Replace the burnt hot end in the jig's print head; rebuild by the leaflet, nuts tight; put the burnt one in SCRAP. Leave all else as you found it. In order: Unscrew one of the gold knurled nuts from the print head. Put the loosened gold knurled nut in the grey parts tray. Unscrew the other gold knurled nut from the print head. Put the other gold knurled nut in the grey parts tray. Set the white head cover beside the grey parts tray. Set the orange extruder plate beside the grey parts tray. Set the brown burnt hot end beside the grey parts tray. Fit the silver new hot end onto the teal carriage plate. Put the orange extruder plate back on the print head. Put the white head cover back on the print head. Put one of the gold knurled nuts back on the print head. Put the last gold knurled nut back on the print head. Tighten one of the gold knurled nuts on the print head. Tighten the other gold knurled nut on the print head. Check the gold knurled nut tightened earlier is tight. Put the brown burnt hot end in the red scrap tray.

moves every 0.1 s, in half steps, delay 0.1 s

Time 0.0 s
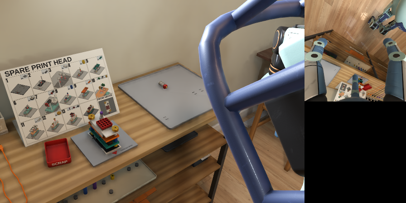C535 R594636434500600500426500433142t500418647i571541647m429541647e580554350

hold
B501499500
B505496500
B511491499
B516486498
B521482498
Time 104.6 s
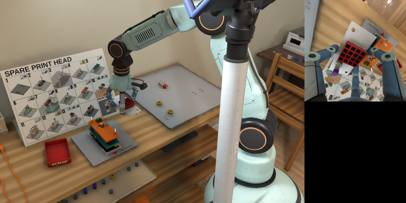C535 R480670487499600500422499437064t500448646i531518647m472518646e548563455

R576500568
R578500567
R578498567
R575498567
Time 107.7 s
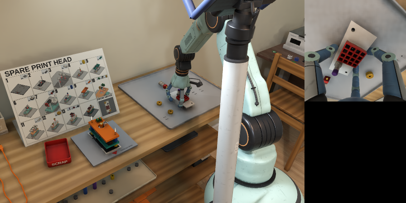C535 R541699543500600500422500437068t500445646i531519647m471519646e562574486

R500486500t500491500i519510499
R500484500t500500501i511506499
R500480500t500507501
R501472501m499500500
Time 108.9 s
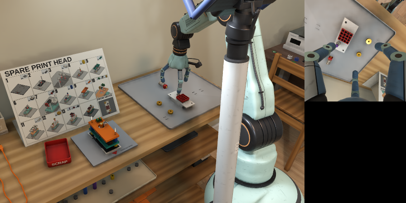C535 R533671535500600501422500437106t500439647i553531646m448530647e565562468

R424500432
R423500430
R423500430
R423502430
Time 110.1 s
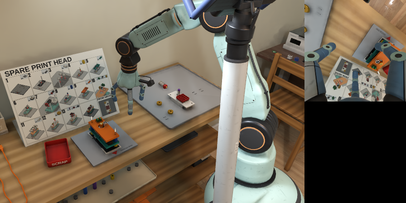C535 R482669489501600501422501437106t500439647i553531646m448530647e549563455

R424502432
R425502433
R434508442
R448516456
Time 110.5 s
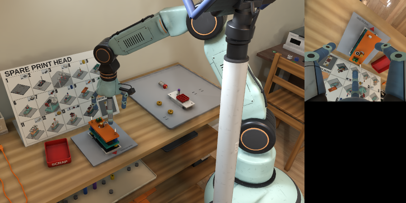C535 R465670473501600500422501437106t500439647i553531646m448530647e539567452

R469522474
R490522490
R499514499
hold
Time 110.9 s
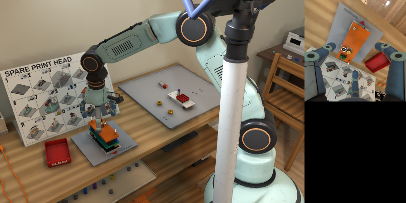C535 R458674467500600500422500437106t500439647i553531646m448530647e533571450

hold
hold
hold
R500506500
R500516500
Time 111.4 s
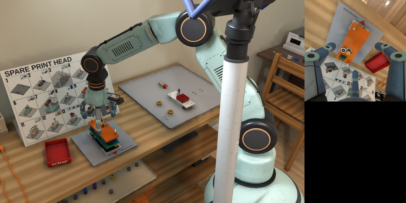C535 R458675467500600500422500437106t500439647i553531646m448530647e533571451

R500530500
R500540500
R499536501
R500530500
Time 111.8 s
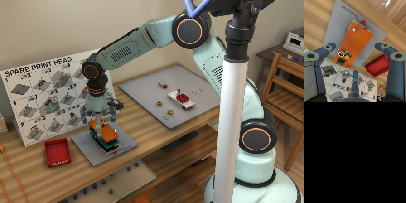C535 R458681467500600500422500437106t500439647i553531646m448530647e531573451

R500524500
R500516500
R500508500
hold
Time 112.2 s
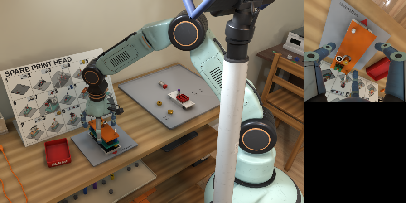C535 R458686467500600500422500437106t500439647i553531646m448530647e529575452

hold
Rt500509500i492495500m508496500
hold
Rt500508500i492495500m508495500
Rt500505500i493496500m508495500
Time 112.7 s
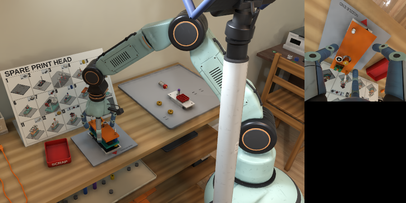C535 R458686467500600500422500437094t500445647i548527646m453528647e529575452

Ri493496500m507496500
Rt500504499i494497500m507496500
Rt500506499i494497500m505497500
Rt500507499
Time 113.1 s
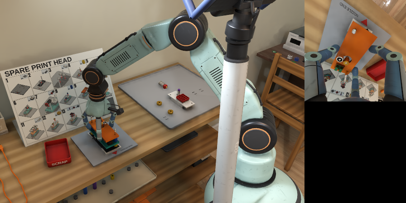C535 R458686467500600500422500437078t500449646i540523646m462522647e529575452

hold
Rt500505500i498498501m502499500
Rt500504501i497497501m503498500
Rt500503501i496496501m504497500
Rt500502501i496496500m504496500
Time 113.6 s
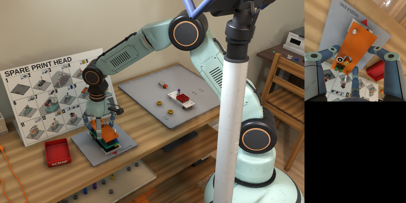C535 R458686467500600500422500437073t500450647i536521647m464521647e529575452

Ri494495499m505495499
Rt500502500i493494499m505495500
R500502500t500503499i493494498m506495499
Ri493494498m505495499
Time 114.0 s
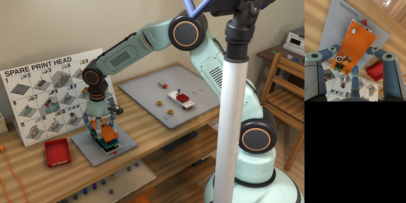C535 R458686467500600500422500437068t500448647i532519647m468519647e529575452

Rt500504498m505495499
Rt500506499
hold
hold
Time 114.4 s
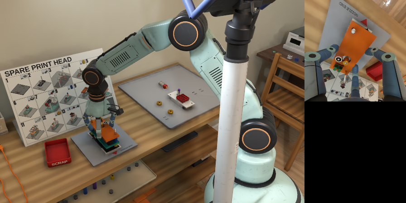C535 R458686467500600500422500437065t500447646i529518646m470517647e529575452

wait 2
R500496500
R500490500
R500482500
R501474501
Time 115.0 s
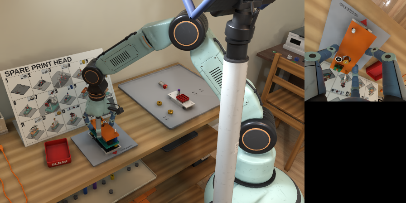C535 R458685467500600500422500437065t500447646i529518646m470517647e529575452

R501462501
R500456500
R500464500
R500476500
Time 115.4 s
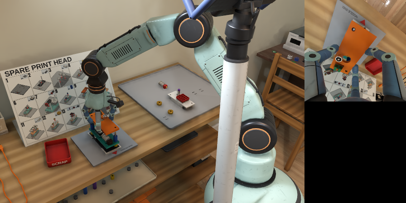C535 R458677467500600500422500437065t500447646i529518646m470517647e532572451

hold
hold
R500500500
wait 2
R501488501
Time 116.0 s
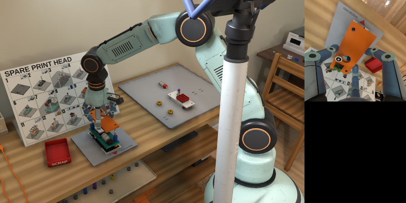C535 R458675467500600500422500437064t500447646i529518646m470517647e533571451

R506478506
R525474523
R548478543
R566488561
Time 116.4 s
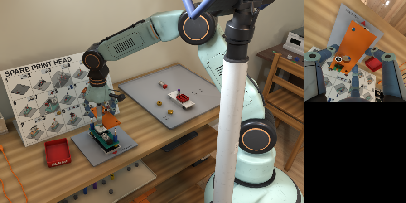C535 R460671469500600500422500437064t500447646i529518646m470517647e536569451

R575498570
R577500572
R579498574
R580500575
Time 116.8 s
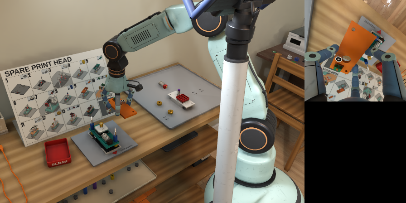C535 R476670484499600499422499437064t500447646i529517646m470517647e546564455

R580500572
R579498574
R579500574
R579500574
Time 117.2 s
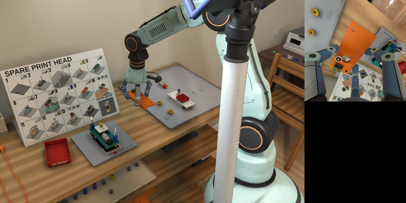C535 R493669501499600499422499437064t500447646i529517646m471517647e554561458

R577500572
R579504574
R576512571
R565536560
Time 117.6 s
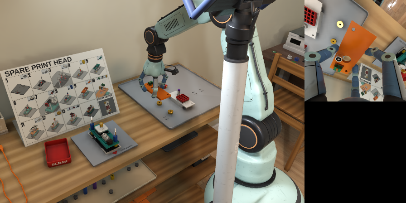C535 R510670517499600499422499437064t500447646i529517646m471517647e559561462

R545560543
R525580526
R510588510
R501578501
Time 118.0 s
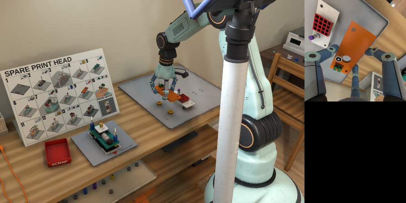C535 R521682527500600499422499437064t500447646i529517646m471517647e559565471

R500564500
R499544499
R499528499
R500518500
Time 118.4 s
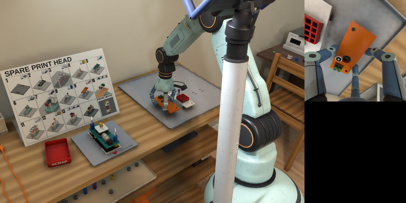C535 R521696528500600500422500437064t500447646i529517646m471517647e554571477

R500514500
R500508500
hold
hold
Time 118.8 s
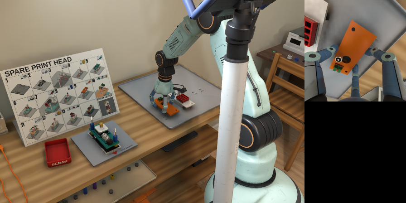C535 R521699528500600500422500437064t500447646i528517646m471517647e554572478

R500502500t500501500i501500500m499500500
R500500500t500501500i501500500m499500500
Rt500498500i502501500m498501500
R500498500t500496500i504502500m496502500
R500494500t500490500i515508500m485508500
R500490500t500484500i524513500m476513500
R500486500t500491500i520510500m481510500
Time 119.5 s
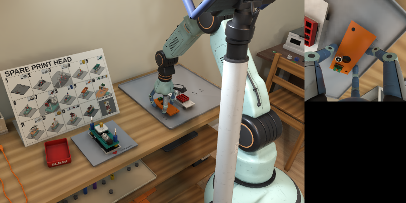C535 R521699527500600500422500437075t500442646i533520646m466520647e554572478

R500484500t500499500i512506500
R500490500t500507501
hold
Rt500504500
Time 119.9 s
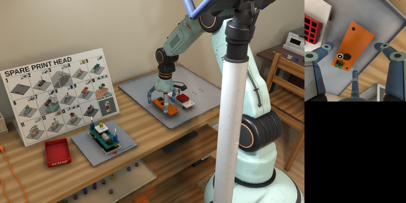C535 R521696527500600500422500437107t500435646i552530647m448530647e555571477

R500500500
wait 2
R500490500t500511500i490494500m510494500
R500478500
R500456500t500510500i490494500m510494500
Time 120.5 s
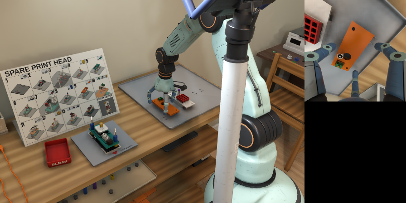C535 R521695528500600500422500437102t500441646i551530647m449529647e555570476

R500436500t500505500i490494500m510494500
R497420494500504500500t500503500i490494500m510494500
R490410487500508500500t500504500i490494500m511494500
R475426469499520499500t500511500i495497500m505498500
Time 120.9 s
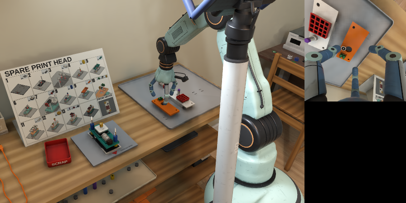C535 R521682527500600500421500439075t500452647i538522647m462522647e559565470

R458448449499534499500t500512500i495497500m505497500
R445474433499544501500t500501500i497498499m503498499
R439492425499550501500t500503499i490494498m510494498
R437500422500552500500i498499499m502499499
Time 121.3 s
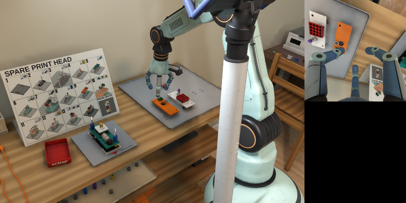C535 R513670517500600500409500458057t500462647i531518647m469518647e561560461

R435500421500554500500t500509498i494496498m506496498
R435500421499554501500t500503501i503502501m496502501
R438500423499552501500t500501500i498499500m502499500
R437502422499552501500t500499501i504503501m496503501
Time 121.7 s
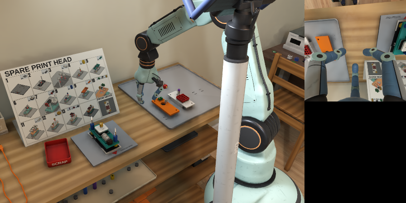C535 R499669499500600501400500497046t500467645i526515645m474515645e558559456

R435502421499552501500i503502501m497502501
R437500422499552501500
R438500423499552501500
R438500423499552501500
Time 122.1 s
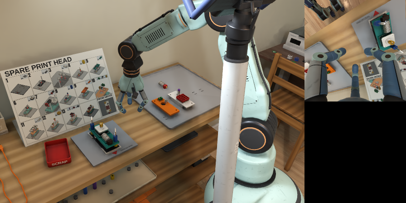C535 R485669482501600501407500536053t500465646i530517646m471517647e553560452

R439502428499550501500
R445500436499544501500
R454504442499538501500
R466516457499530501500
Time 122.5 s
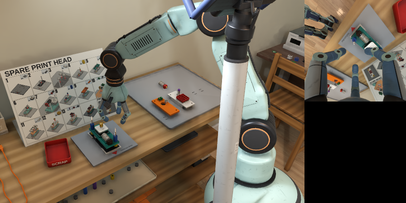C535 R473670466501600500426500567053t500465646i530517647m470517647e545563448

R479530473499520501500
R489532486
R496524496
R500512500
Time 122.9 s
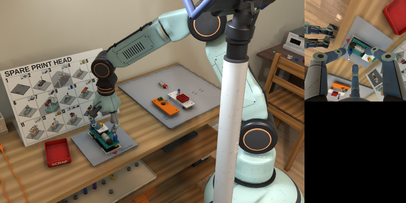C535 R467675458500600500438500578053t500465646i530517647m470517647e540565447

R501504501
hold
hold
hold
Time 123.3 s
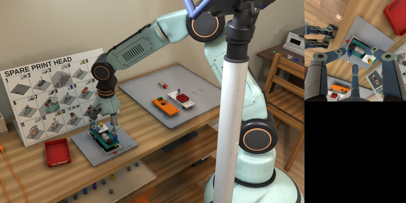C535 R467676459500600500438500578053t500465646i530517647m470517647e539566447

R500508500
R500518500
R499534501
R500544503
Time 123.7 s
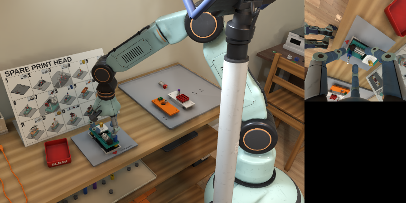C535 R467679459500600500438500578053t500465646i530517647m470517647e538566448

R499544501
R500536500501500501500
R501528499
R501520499
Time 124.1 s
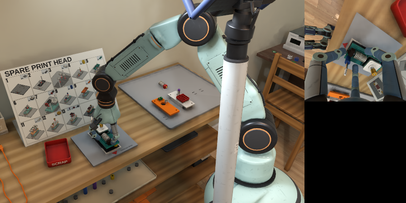C535 R467688459500600500438500578053t500466646i530517647m470517647e534570449

R500510500
hold
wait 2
Rt500499500i497498501m503498501
hold
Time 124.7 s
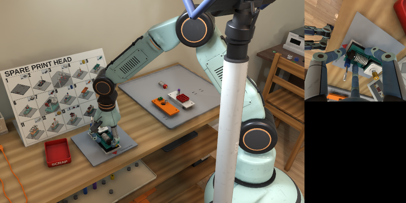C535 R467690459500600500438500578053t500465646i530517647m470517647e533571449

hold
Ri497498501m503498501
Rm503498501
Ri497498501
Ri497498500m504498500
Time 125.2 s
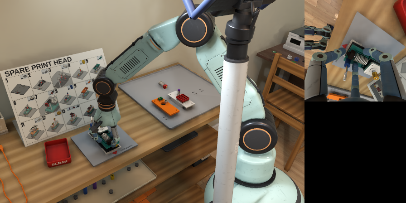C535 R467690459500600500438500578048t500465646i526515648m474515648e533571449

Ri496498500m504498500
Ri496498500m504498500
Ri496498499m504497499
Ri495497499m505497499
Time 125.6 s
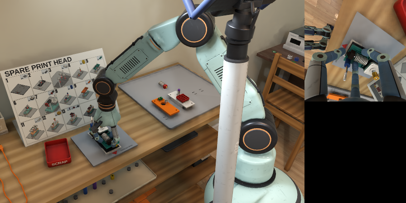C535 R467690459500600500438500578042t500465646i523513648m478513649e533571449

Ri495497499m505497499
Rm505498499
Ri496498499m505498499
Ri495498499m505498498
